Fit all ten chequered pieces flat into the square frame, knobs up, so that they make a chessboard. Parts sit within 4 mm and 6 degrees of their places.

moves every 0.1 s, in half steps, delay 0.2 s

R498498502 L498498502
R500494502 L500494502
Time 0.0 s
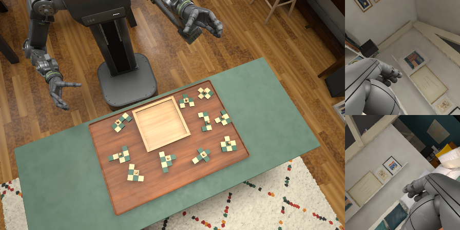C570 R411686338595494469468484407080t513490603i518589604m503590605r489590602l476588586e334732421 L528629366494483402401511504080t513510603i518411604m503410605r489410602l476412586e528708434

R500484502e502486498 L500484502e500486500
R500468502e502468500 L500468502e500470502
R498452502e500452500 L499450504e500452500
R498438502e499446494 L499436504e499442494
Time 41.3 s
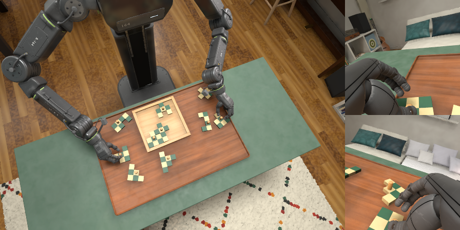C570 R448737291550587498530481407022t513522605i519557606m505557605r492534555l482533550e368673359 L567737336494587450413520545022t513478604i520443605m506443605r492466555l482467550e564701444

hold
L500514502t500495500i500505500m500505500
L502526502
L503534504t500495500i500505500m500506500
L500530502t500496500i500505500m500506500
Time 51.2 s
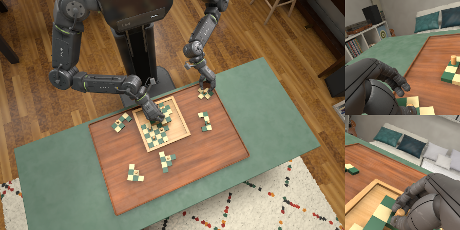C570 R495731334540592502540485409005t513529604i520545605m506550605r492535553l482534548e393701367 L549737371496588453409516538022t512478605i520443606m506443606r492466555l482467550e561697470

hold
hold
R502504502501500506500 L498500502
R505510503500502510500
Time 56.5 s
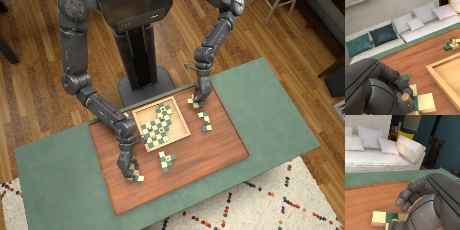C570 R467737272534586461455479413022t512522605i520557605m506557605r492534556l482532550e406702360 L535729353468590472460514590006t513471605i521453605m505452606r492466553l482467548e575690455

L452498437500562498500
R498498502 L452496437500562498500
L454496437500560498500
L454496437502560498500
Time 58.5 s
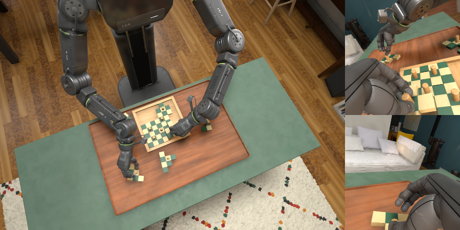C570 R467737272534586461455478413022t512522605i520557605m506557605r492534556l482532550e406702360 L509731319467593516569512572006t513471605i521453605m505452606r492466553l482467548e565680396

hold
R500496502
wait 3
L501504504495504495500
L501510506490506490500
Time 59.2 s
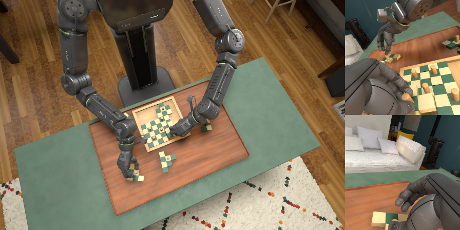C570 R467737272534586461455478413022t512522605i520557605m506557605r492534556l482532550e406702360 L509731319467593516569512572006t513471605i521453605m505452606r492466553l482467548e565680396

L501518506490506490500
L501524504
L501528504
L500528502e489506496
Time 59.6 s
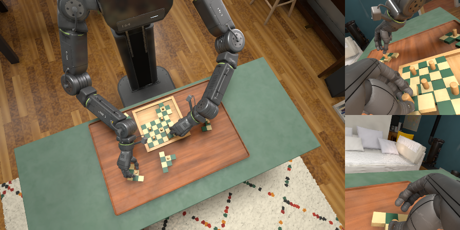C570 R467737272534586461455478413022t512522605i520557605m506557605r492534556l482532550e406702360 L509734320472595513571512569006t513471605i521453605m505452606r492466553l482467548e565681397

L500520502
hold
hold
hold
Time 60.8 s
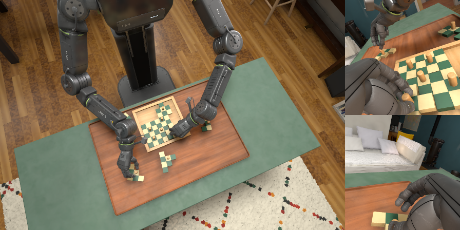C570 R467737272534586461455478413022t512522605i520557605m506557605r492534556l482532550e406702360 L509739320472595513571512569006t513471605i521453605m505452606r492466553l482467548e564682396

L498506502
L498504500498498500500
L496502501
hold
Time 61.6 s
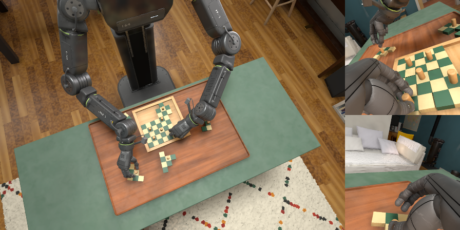C570 R467737272534586461455478413022t512522605i520557605m506557605r492534556l482532550e406702360 L509741319472595512571512569006t513471605i521453605m505452606r492466553l482467548e562683396

hold
R500514502t500503500i500497500m500497500 L500498502t501497499i499502499m500501499
R500528502t500505500i500495500m500495500 L500496502t500499500i500501500m500501500
R500534502t500505500i500495500m500495500 Lt500501500i500499500m500499500
R500530502t500505500i500495500m500495500 L500492502t500501500i500499500m500499500
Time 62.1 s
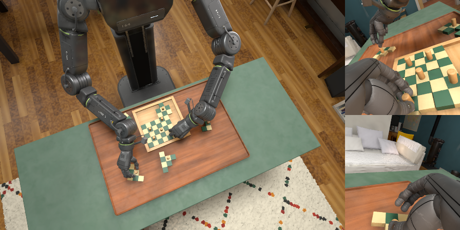C570 R467738272534586461455478413019t513523605i520555605m506555605r492534556l482532550e407702361 L509741319472595512571512569006t513471605i520453605m505452606r492466553l482467548e562683396

R500520502t500505500i500495500m500495500 L501474504500496500500t500502500i500498500m500498500
R500512502t500505500i500495500m500494500 L505456505500492500500t500502500i500497500m500497500
Rt500501500i500499500m500499500 L524458510501480504500t500505500i500494500m500493500
Rt500505498i500499499m499497498r500500499l500501499 L545472514503470506500t500505500i500493500m500492500r500500501l500500501
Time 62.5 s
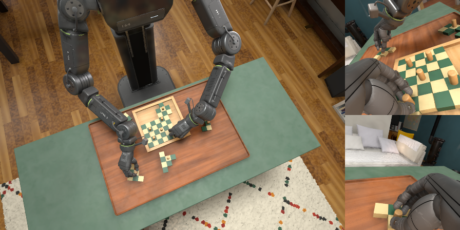C570 R467743272534586461455478413008t513529605i520550606m506549606r492534556l482532550e408703361 L509739319472595512570512570010t513473605i521451606m505451606r492466553l482467548e564682397

Rt500504498r500500498l501500498 L560488518503460508500m500495499r500500502
Rt500506498i500497499m500496498r500500497 L564496519502456510500t500501500i499497500l500500501
Rm500496499l500500498 L564498519502454510500l500500501e544492555
R498494502r500500498 L565500521502456510500e540490556
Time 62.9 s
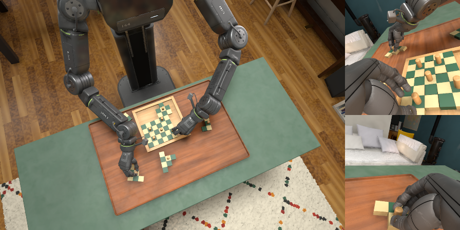C570 R467744272534586461455479413006t513530604i520548605m505549605r492534555l482533549e408703361 L515735321468594508559513580022t512478605i521444606m505443606r492466554l482467549e570681402

R498472502r500501498l500501499 L567500521499456508500
R499448506500498500500 L565500521499456508500
R503426526500492500500 L565500521497456509500
R505420552502486502500e453488500 L563498521497456509500
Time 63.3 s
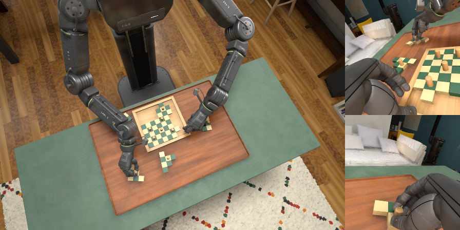C570 R467743272533586461455478413005t513530604i520548605m505548606r492534552l482533547e408703361 L526735324462593500535515593022t512478605i520443606m505443605r492466555l482467550e577679412

R507440584503480504500e444492516 L563498521497454509500
R510466612505476505500e442498530 L563500521497454509500
R512486628505476505500e444502542 L562502519495454509500
R513496634505474505500 L560504520495456509500
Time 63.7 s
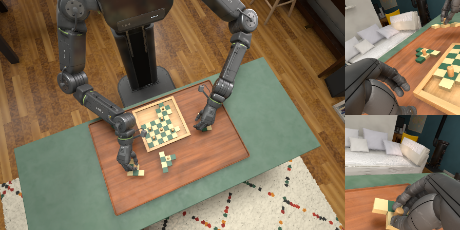C570 R468730281535587465463479410006t513530604i521548605m505548606r492534551l482534547e398701364 L539735327459590486505517598022t512478605i520443606m505443605r492466555l482467550e582680425

R514498636505474503500 L558510520495458507500
R514500636505474503500 L552516517495462507500
R514500636505476505500e463500545 L535516512497474505500
R513502634505476505500e467500542 L516510507498486502500
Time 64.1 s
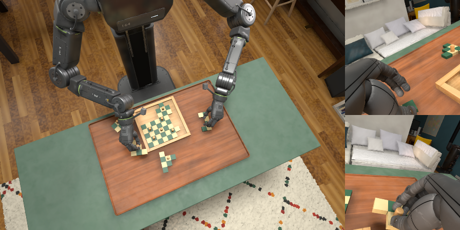C570 R470729301537588472475480405006t513530604i521548605m505548606r492534551l482534547e392702370 L548735330459588475482519596022t512478605i520443606m505443605r492466555l482467550e581683433

R513506632505476505500e471500542
R512514624503476506500e475502543
R509528600503480504500e480502538 L498498500
R506536570503484504500e487500529
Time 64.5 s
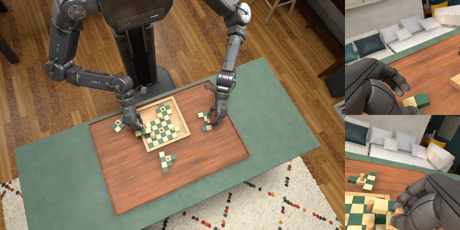C570 R473729324538590479489481402006t513530604i521548605m505548606r492534551l482534547e386702378 L552737331460587469470520593022t512478605i520443606m505443605r492466555l482467550e579686437

R503530538e493500516
hold
R499506506
hold
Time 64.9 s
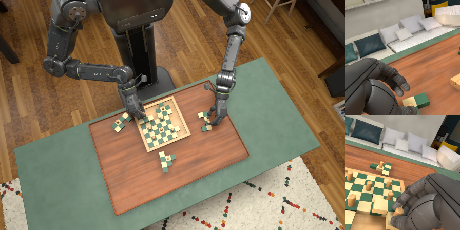C570 R474735337538591484500483402006t513530604i521548605m505548606r492534551l482534547e383702383 L552737331461587469470520593022t512478605i520443606m505443605r492466555l482467550e579687437

hold
hold
R501504504499498504500
R503510506497498507500
R503516506497498507500
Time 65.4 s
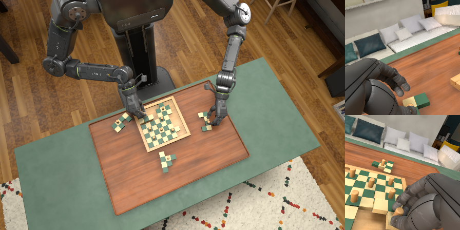C570 R474735338537591484500483402006t513530604i521548605m505548606r492534551l482534547e383702383 L552737331461587469470520593022t512478605i520443606m505443605r492466555l482467550e579687437

R503520504
hold
hold
R498502502
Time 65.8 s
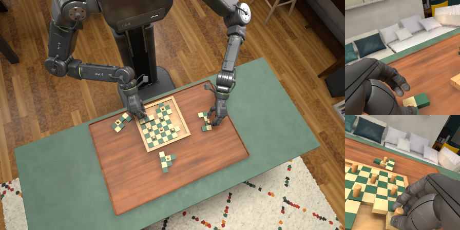C570 R475738338535592483502482402006t513530604i521548605m505548606r492534551l482534547e384703384 L552737331461587469470520593022t512478605i520443606m505443605r492466555l482467550e579687437

hold
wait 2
Rt499505499i499496499l500500499
hold
R498500500
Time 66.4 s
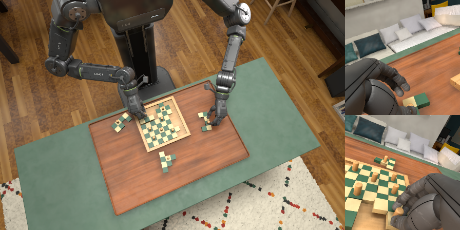C570 R475739338535592483502482402006t513530604i521548605m505548606r492534551l482534547e384703384 L552737331461587469470520593022t512478605i520443606m505443605r492466555l482467550e579687437

R498500500498500500500
hold
hold
hold
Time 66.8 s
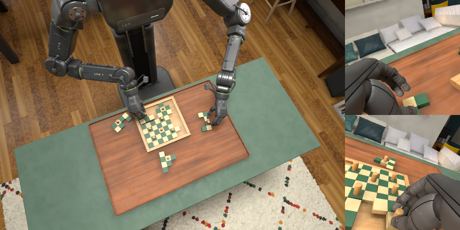C570 R475739338534592483502481402006t512529605i520547605m505548606r492534551l482534546e384703384 L552737331461587469470520593022t512478605i520443606m505443605r492466555l482467550e579687437

R498498502502502500500
R498498502506506501500
R500496500511512502500e520514509
R500500500509510503500e524516518
R500506500
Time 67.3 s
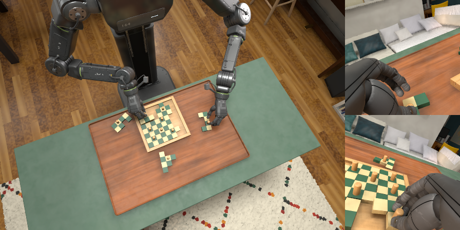C570 R474739338534593483501482402006t512529605i520547605m505548606r492534551l482534546e384704384 L552737331461587469470520593022t512478605i520443606m505443605r492466555l482467550e579687437

R498512502502502502500t501506498i499498499
R498512500
R498510500
R498506498500502500500
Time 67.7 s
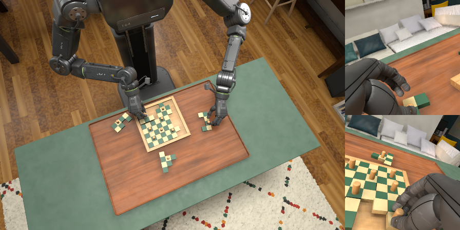C570 R475740338532594486497486401006t512529605i520547605m505548606r492534551l482534546e387706387 L552737331461587469470520593022t512478605i520443606m505443605r492466555l482467550e579687437

R496504499
hold
hold
R498502500
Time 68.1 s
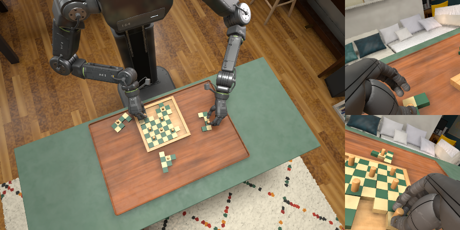C570 R474741338532594486496486401006t512529604i520548605m505548606r492534551l482534546e387706387 L552737331461587469470520593022t512478605i520443606m505443605r492466555l482467550e579687437

hold
hold
hold
Re504504511
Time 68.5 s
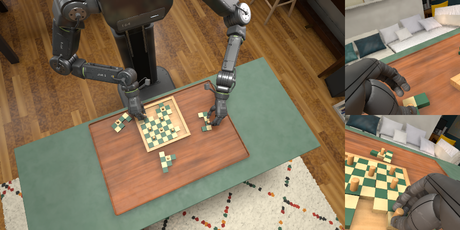C570 R474742338532594486496486401006t512529604i520548605m505548606r492534551l482534546e387706387 L552737331461587469470520593022t512478605i520443606m505443605r492466555l482467550e579687437

Rt501505499e516514544
R498498502m500498499e530524580
R498498502t501504499l500500501e547528605
Rr500500501e561526615
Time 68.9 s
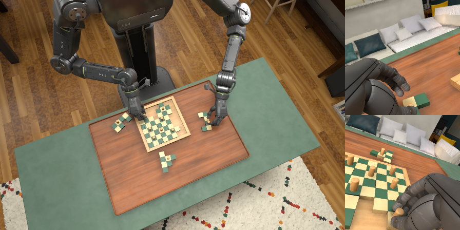C570 R474742338532594486496486401006t512529605i520548605m505548606r492534551l482534546e388707390 L552737331461587469470519593022t512478605i520443606m505443605r492466555l482467550e579687437

Ri499498500e571520615
Re581512614
Rt500502500i500499500m500499500e573504591 L500506500t500494500i500506500m500505500
Rt499500500i500500499m500499500r500500499 L498520500
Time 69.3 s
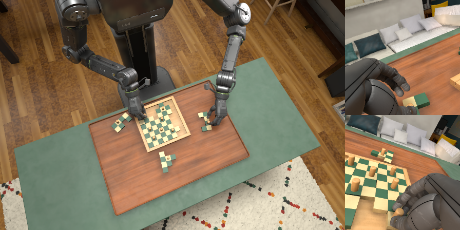C570 R474741338532594486496487401006t513529605i520548605m505548606r492534552l482534547e397711408 L552737331461587469470520593022t512478605i520443606m505443605r492466555l482467550e579687437

R496498501t500499500i500501499m500501500 L498530500t500494500i500506500m500505500
R498496500t500498500i500502500m500502500 L498532500t500494500i500506500m500505500
R498484500t500498500i500502500m500503500 L498524500t500494500i500506500m500505500
R498464502t500497500i500503500m500503500 L498514500t500494500i500507500m500505500
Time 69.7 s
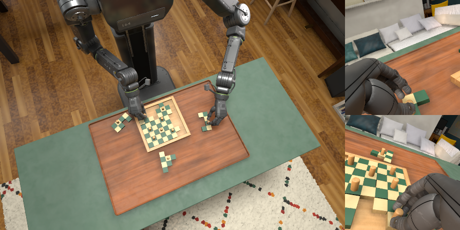C570 R474741338532594486496486401009t512527605i520549605m505549606r492534551l482534547e406711419 L552741331460587469470519593010t513472605i520449606m505448605r492466555l482467550e578688436

R492458499500490498500t500495500i500506500m500507500r500500502l500500501 L498508502t500496499i499504499m500501500
R479466496499476496500i500506500 Lt500496498i499504498m500501499r500500499
R466480490499464496500l500500501 Ll501500499
R457490487499458494500r500500502l500500501 Lr500500498
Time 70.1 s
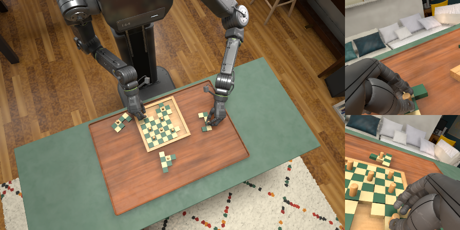C570 R474737338532594486497486401016t512524605i520553605m505553606r492534552l482534547e406712419 L552743331460587469470520593006t513470606i521451607m505451606r492466555l482467550e577688436

R453494488501456494500l500500501 Li500501499
R454496490501456494500m500500499r500500502l501499502
R454496490501456494500 L498486502
R454498490501456496500 L500462502
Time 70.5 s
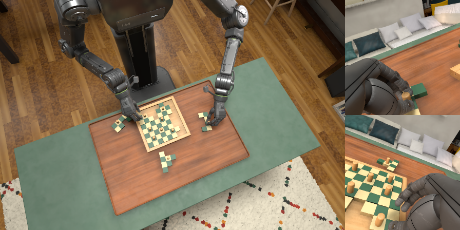C570 R468735336537593494519486403022t512522605i520557605m505557606r492534554l482534549e389707409 L552744331461587469470519593005t513470605i520452606m505451605r492466554l482467549e577689436

R453498488501456496500 L487438506500498498500
R455498488501456494500 L464420514502494498500e503498520
R456500490503458493500 L433428526504488497500e486518525
R457498489503458493500 L407452539504486497500
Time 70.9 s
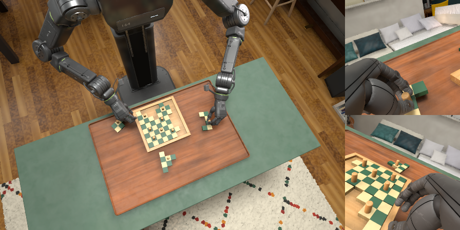C570 R460734334540592506546485413022t512522605i520557605m505557605r492534555l483533550e367691391 L551737331461587469470519593006t513470605i521452605m506450605r492466553l482467549e578688438

R458498491503458495500 L392476545503484495500
R455500488504460497500 L388490546501484496500
R453504484504462499500e486408423 L388496546502484498500
R450504482504464499500 L388498546502484498500
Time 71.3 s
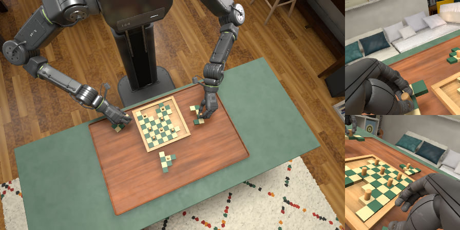C570 R454734333540590516564485425022t512522605i520557605m505557605r492534555l483533550e359676378 L538730336465588469464518591006t512470605i521452605m506450605r492466553l482467549e574693441

R457504485503462495500 L392502545504486497500
R464508490503460493500 L407508539504488497500
R473510495503462493500 L430512531
R483508497 L460510517502496500500
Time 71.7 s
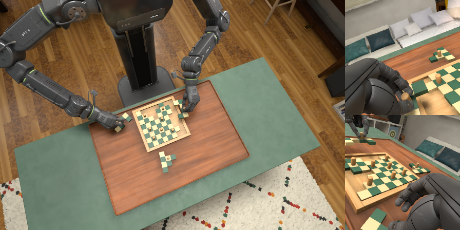C570 R445736330535590527579486441022t512522605i520557605m505557605r492534555l483533550e357665368 L519730343470589467456518588006t512470605i521452605m506450605r492466553l482467549e560704444

R494504499502488498500 L483506509
R500500502
R503500504500498500500
hold
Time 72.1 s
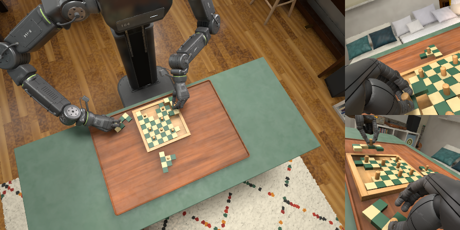C570 R442737329533588534588484454022t512522605i520557605m505557605r492534555l483533550e359669369 L510731347472590467453517586006t512470605i521452605m506450605r492466553l482467549e552708446

R501498504
L500502500506496497500e498502486
L498506498515492495500
L498514498517490495500
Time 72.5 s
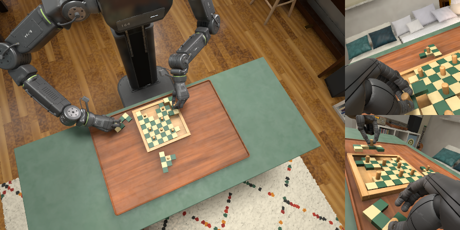C570 R442737330533588534588484455022t512522605i520557605m505557605r492534555l483533550e359669369 L510731347472590467453517586006t512470605i521452605m506450605r492466553l482467549e552708446

L498522500513494496500
L498528502
L501530504
L501524504
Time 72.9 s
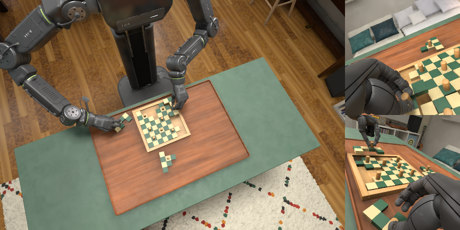C570 R442737330533588534588485455022t512522605i520557605m505557605r492534555l483533550e359669369 L510734347476593473449511585006t512470605i521452605m506450605r492466553l482467549e549709442

hold
hold
hold
hold
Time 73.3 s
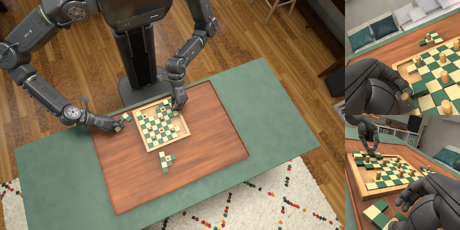C570 R442737330533588534588485455022t512522605i520557605m505557605r492534555l483533550e359669369 L510738347476594474449510585006t512470605i521452605m506450605r492466553l482467549e549710443

hold
L502500502
hold
L502506502
L502510502
L500512502
L500510502
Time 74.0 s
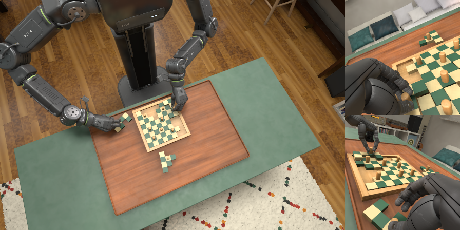C570 R442737330533588534588484455022t512522605i520557605m505557605r492534555l483533550e359669369 L510739347476594474449510585006t512470605i521452605m506450605r492466553l482467549e549710443

L500508502
L501508504
hold
hold
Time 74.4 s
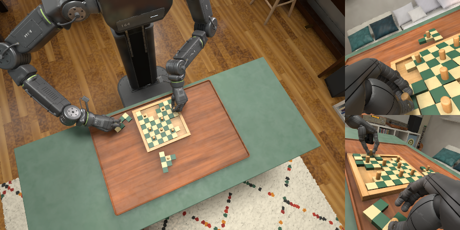C570 R442737330533588534588484455022t512522605i520557605m505557605r492534555l483533550e359669369 L510741347476594474449510585006t512470605i521452605m506450605r492466553l482467549e548710443

hold
R502514502t500503499 Lt501497499l500500499
R503528504t500507499i500496500m500496500 Lt500499500i500501500m500501500
R503534504 L500496502t500501500i500499500m500499500l500500501
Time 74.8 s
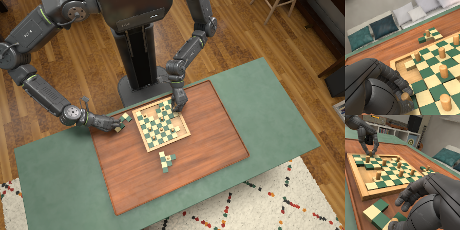C570 R442737330533588534588484455022t512522605i520557605m505557605r492534555l483533550e359669369 L510741347476594474449510585006t512470605i521452605m506450605r492466553l482467549e548710443

R503530504t500504500i500496500m500496500 L500492502i500499500l500500501
R500520502t500503500i500495500m500496500 L500476502t500501500i500498500m500498500
Rt500503500m500496500 L500458500t500502500i500497500m500497500
R500504502t500504500i500495500m500496500 L494440491492510503500t500504500i500496500m500496500e519492482
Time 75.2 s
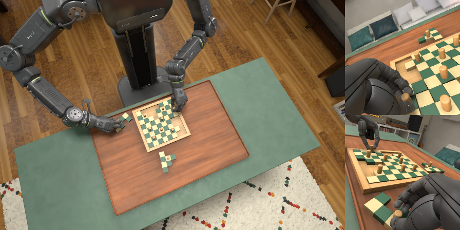C570 R442743330533588534588484455011t512528604i520552605m505552605r492534555l483533550e361674370 L510740347476594474449510585009t512472605i521451606m506449606r492466553l482467549e548710443

Rt500499500i500495500 L486432478485518507500t500507500i500493500m500495500r500500501e526488475
Rt500502499i500499499m500499499l500500499 L472446458481526509500t500505500i499495500r500500502l500500501
Rr499500499 L461466442480528512500
Rl500500498 L459484440482526511500
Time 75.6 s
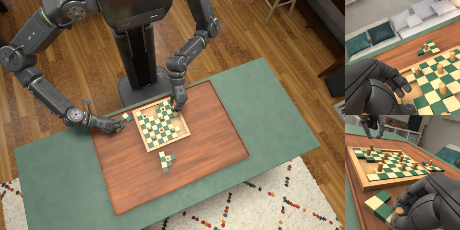C570 R442744330533588534588484455007t513529604i520548606m505549605r492534555l483533550e361674370 L508730343471591471456515589021t512477605i521444606m506444606r492466554l482467549e551708439

R500494502r500500498 L463494450485520509500
R500474502 L476498468491512506500
R500454502500504500500
R502444502498518500500
